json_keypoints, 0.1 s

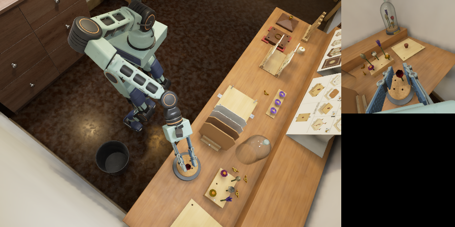R 526 -463 135, 66 -48 -58, -58 -81 1, 34. Base. Camera 465 -696 991, -11 42 -90, 88 46 11
{"arm": {"points": [446.9, -405.2, 204.4, 542.1, -440.9, 135.1, 510.5, -484.8, 135.5]}, "base": [0.0, 0.0, 0.000]}

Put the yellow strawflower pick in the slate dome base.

{"arm": {"points": [470.6, -408.2, 202.3, 564.7, -446.4, 133.1, 532.1, -489.4, 133.5]}}
